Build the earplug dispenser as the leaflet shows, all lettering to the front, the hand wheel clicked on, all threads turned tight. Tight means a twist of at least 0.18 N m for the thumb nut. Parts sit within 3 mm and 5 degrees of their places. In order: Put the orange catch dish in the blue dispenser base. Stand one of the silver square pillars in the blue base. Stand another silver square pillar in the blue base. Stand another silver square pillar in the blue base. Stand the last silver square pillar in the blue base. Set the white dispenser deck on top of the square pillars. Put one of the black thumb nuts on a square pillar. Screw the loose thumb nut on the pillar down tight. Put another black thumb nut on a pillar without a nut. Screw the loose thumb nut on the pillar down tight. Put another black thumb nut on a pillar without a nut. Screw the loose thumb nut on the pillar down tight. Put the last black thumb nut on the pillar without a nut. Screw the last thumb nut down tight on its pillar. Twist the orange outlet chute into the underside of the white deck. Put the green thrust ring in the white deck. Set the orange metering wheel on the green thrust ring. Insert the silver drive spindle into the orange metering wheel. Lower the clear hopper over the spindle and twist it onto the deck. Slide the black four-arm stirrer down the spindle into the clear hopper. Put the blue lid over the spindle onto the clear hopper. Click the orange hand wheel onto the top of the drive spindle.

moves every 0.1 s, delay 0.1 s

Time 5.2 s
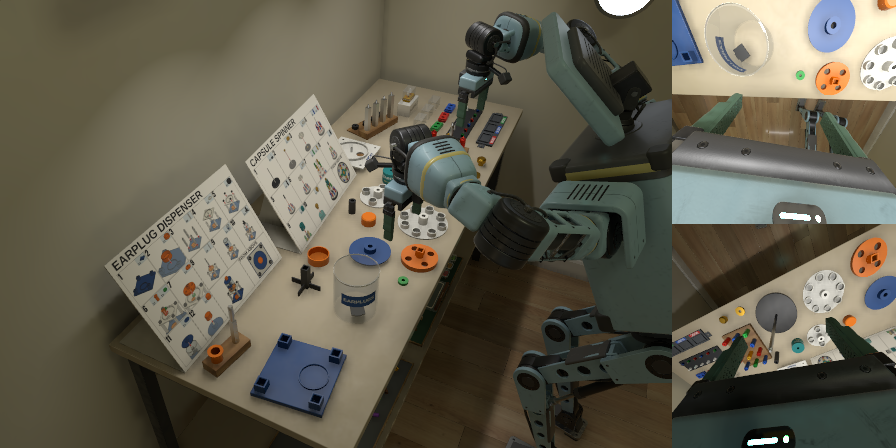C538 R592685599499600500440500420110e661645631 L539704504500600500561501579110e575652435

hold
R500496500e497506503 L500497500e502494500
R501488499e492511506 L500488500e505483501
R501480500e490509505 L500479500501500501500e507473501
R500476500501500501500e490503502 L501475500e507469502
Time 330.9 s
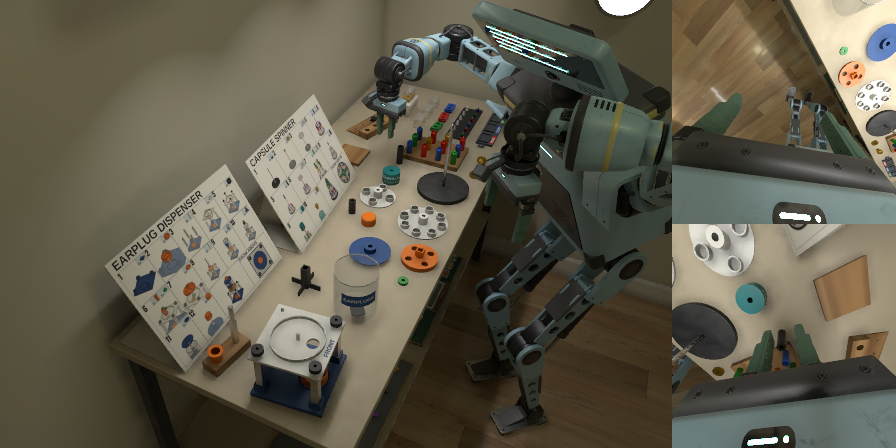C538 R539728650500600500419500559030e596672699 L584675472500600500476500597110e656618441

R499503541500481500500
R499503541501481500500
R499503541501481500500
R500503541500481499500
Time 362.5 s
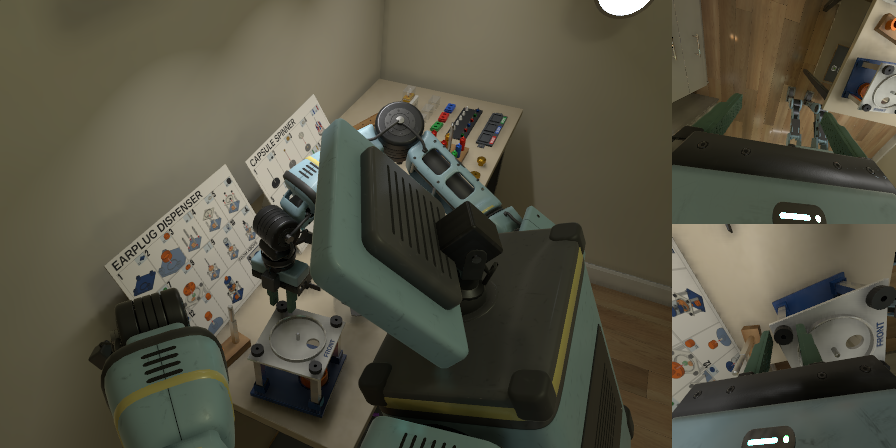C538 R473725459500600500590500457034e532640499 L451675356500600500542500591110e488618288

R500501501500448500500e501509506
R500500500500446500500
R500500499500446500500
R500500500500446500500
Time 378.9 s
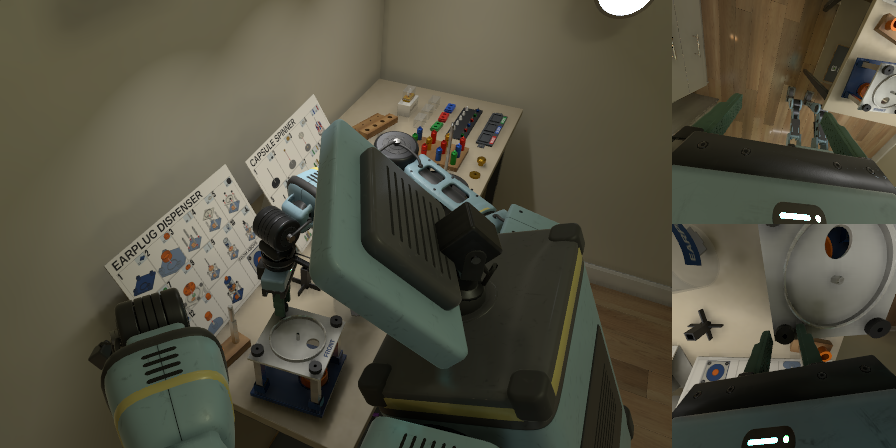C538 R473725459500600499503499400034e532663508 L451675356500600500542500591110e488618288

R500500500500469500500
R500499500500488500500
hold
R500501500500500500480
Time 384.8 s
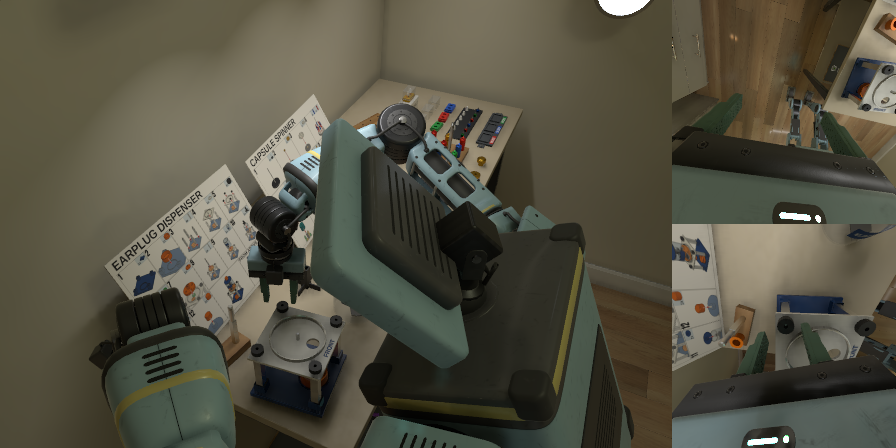C538 R468718458500600500600500496052e528643497 L452675356500600500542500591110e488618288

R449500483500495500500
R449502483500495500500
R450502484500495501500
R461516487500496501500
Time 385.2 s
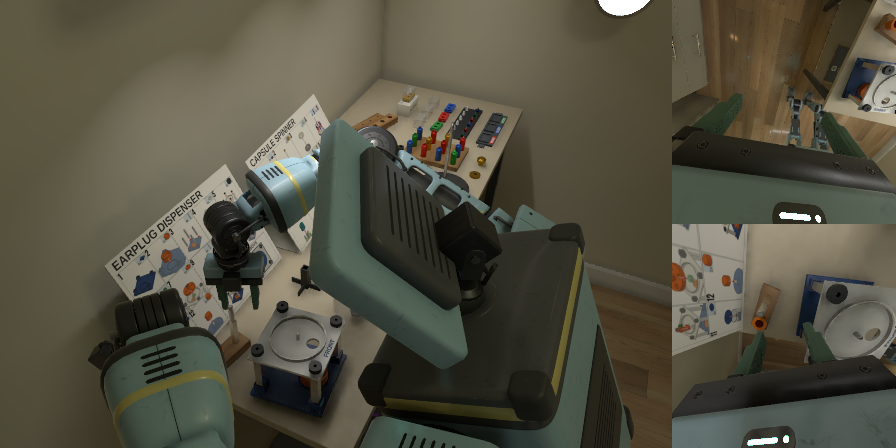C538 R449717451501600500600499502052e516649485 L451675356500600500542500591110e488618288

R474533491
R486544497500499501500
R495546500
R500538501
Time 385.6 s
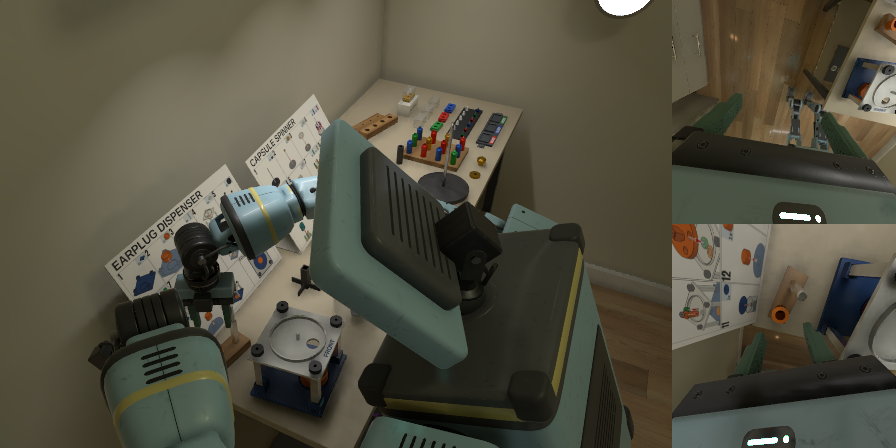C538 R436731447501600500600499506052e507663474 L451675356500600500542500591110e488618288

R501525500
R500512500
hold
hold
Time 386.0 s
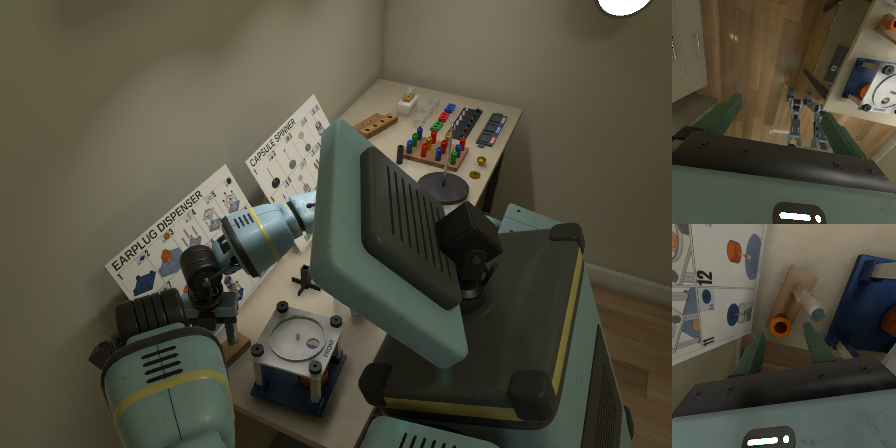C538 R437741447500600500600500506052e506667474 L451675356500600500542500591110e488618288

hold
R498507499
R496515498
R497518498
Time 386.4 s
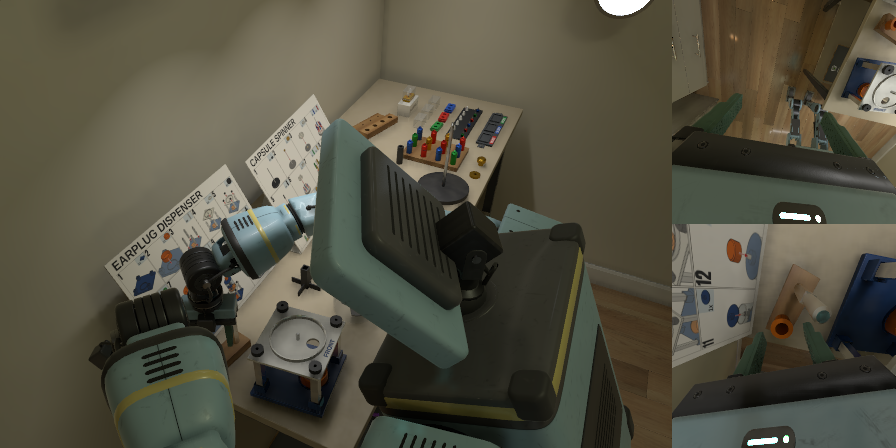C538 R436743447500600500600500506052e506667473 L451675356500600500542500591110e488618288

R498514499
R500508499
hold
hold
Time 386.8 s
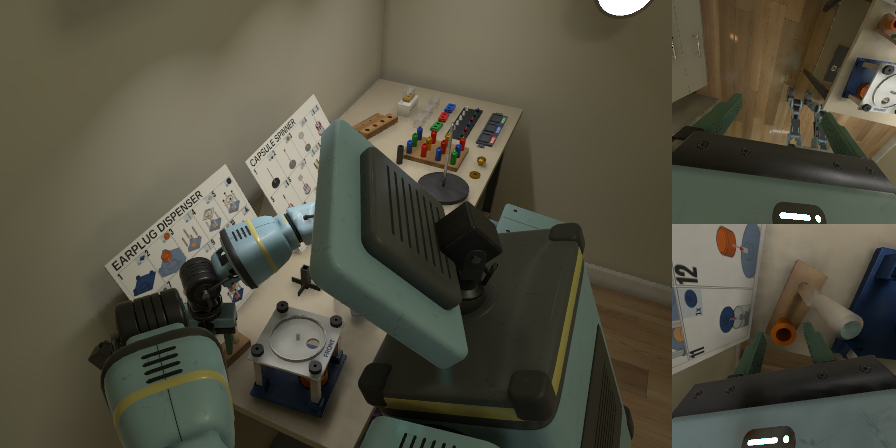C538 R435748446500600500600500506052e505672471 L451675356500600500542500591110e488618288

hold
R500500500501500500472
hold
hold
hold
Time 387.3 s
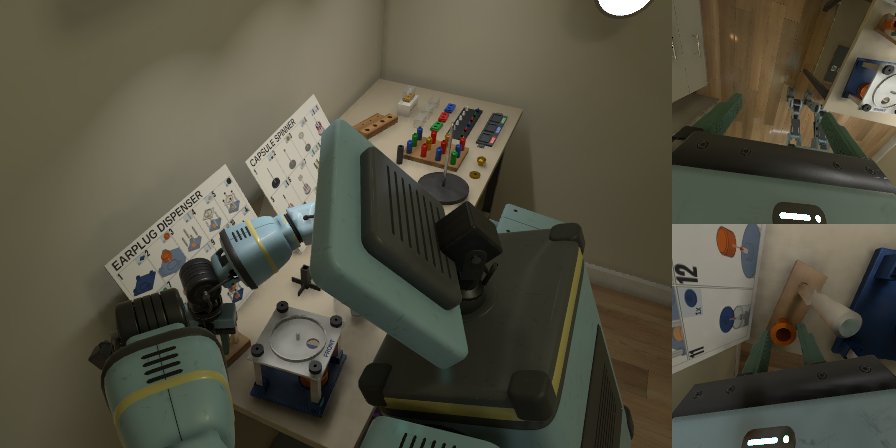C538 R436748446500600501600500506033e505671471 L451675356500600500542500591110e488618288

hold
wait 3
R500490500e501491500
R501478500e503482502
R504464500500498500500
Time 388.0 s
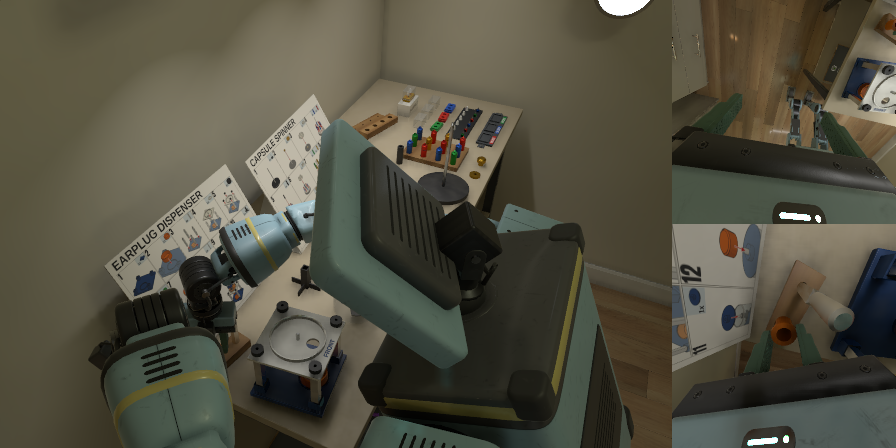C538 R436743446500600501600500506033e505667471 L451675356500600500542500591110e488618288

R509456499499494500500
R516453497499489500500
R523457495499485500500
R527463495499483500500
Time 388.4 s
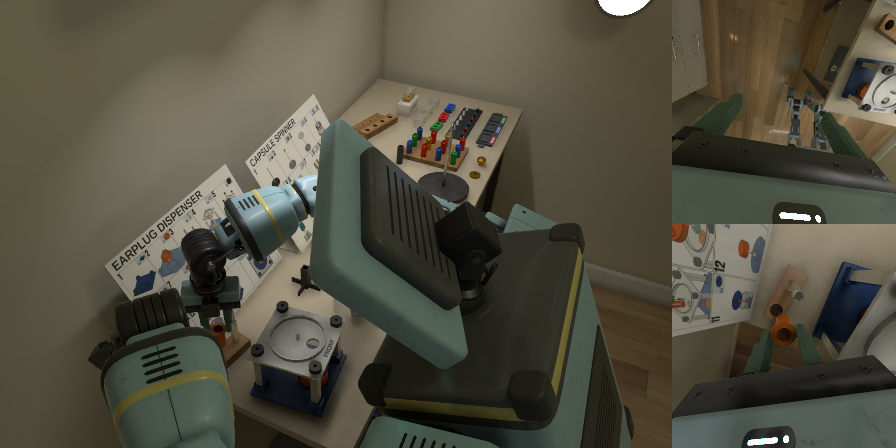C538 R441726445499600500598501518033e509658476 L451675356500600500542500591110e488618288

R528467495499483499500
R528472494500482499500
R528476495500482499500
R529482495500482499500
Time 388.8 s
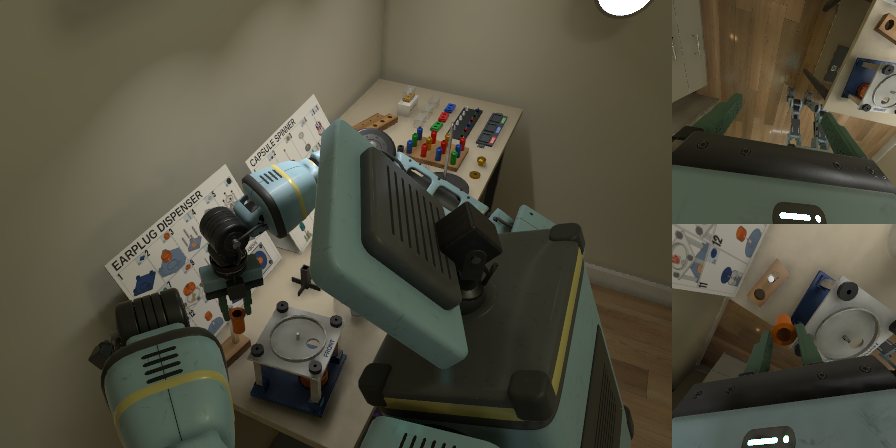C538 R453713443499600500590501543033e516647484 L451675356500600500542500591110e488618288

R529488495500482500500
R528493495500482500500
R528494495499482499500
R528495494499482499500
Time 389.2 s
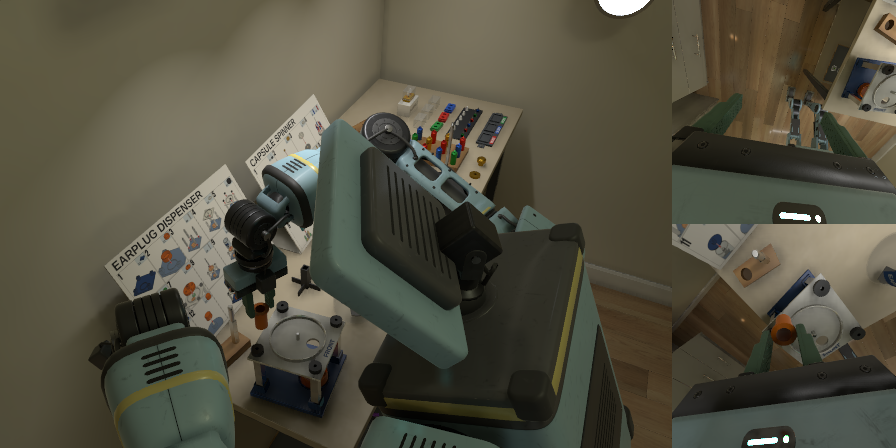C538 R467708441500600499573501568033e524642492 L451675356500600500542500591110e488618288

R528496494500483499500
R528498495500483500500e512494509
R528499495500482500500
R528498495500482499500
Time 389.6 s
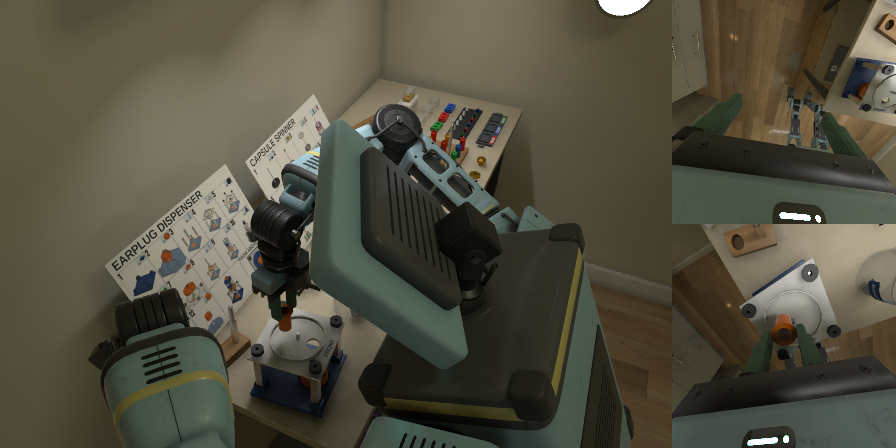C538 R478707439500600500555501583033e528640495 L451675356500600500542500591110e488618288

R527498495500483499500
R523504496500486500500
R518510497500489500500
R510514498
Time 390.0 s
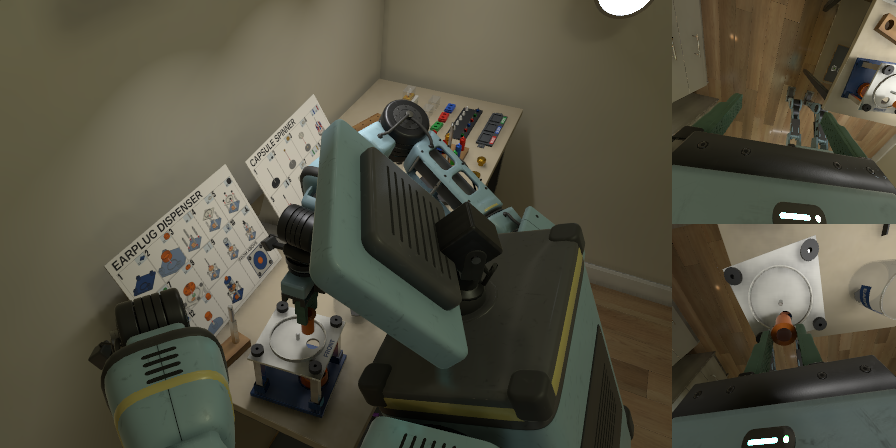C538 R489708437500600500533500594033e532640500 L451675356500600500542500591110e488618288

R503514499500498499500
R500509500
hold
hold
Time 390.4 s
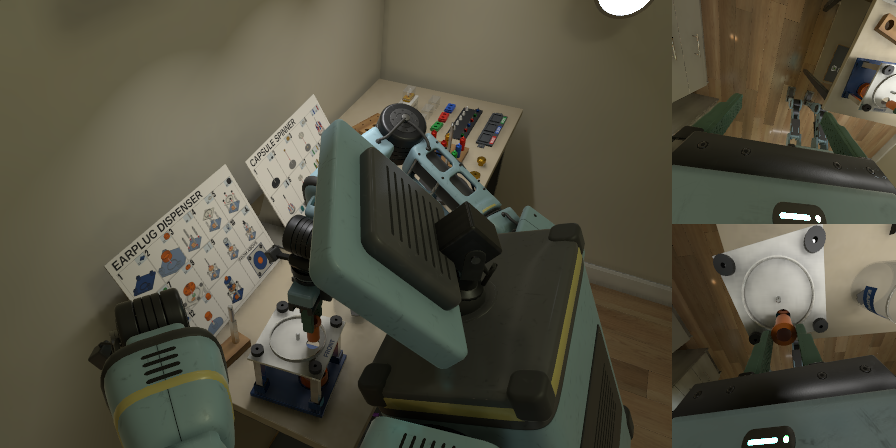C538 R490712437501600500531500595033e531642500 L451675356500600500542500591110e488618288

R500500500
R499501500
R499504499501500501500
R500508499502500502500
R500509500
R500508500
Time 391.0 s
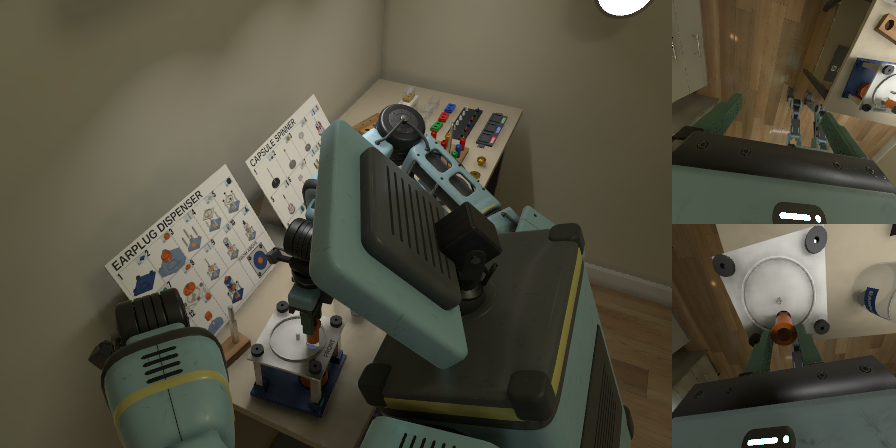C538 R490714437499600502531499595033e530643499 L451675356500600500542500591110e488618288

hold
R500502500
hold
hold
hold
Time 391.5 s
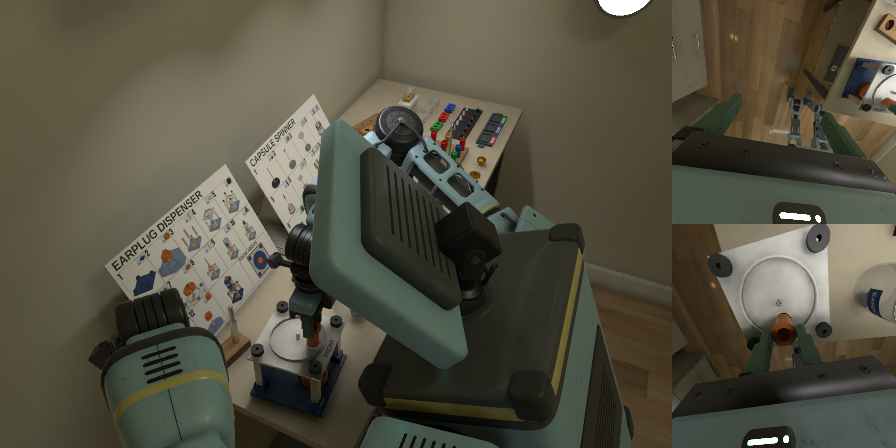C538 R490716437499600502531499595033e530643499 L451675356500600500542500591110e488618288

R500502500
R500505500500500499500
R500506500
R500506500
R500505500501500500500
